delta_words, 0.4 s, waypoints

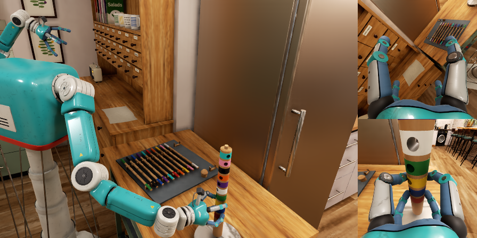R 155 629 658, 84 19 50, 25 70 -67, 46, tips 0 -30 122, 28 0 122, 0 29 123, -30 0 123. L -617 173 1353, 83 55 11, 22 -14 -97, 126, tips 0 73 123, 73 0 123, 0 -73 123, -73 0 123. Base. Camera 1628, 1 41 91, 100 -2 0

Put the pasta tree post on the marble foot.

R right 3 down 6 near 4 tipaway 0 close 15t500530484i460501475m496458470r545501468 L left 1 B500500500
